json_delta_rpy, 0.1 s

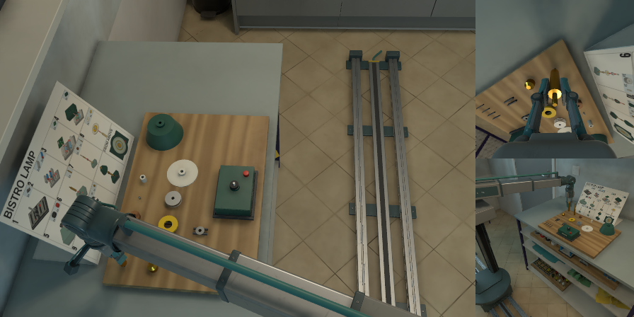R 320 843 103, 0 0 -100, 48 88 0, 20. Base. Camera -57 397 1218, 52 13 -85, 12 -99 -8

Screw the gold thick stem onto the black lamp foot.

{"arm": {"position": {"x": 14.3, "y": -15.9, "z": 11.7}, "rotation": {"roll": 0.0, "pitch": 0.0, "yaw": 4.0}, "grip": 0.10}}
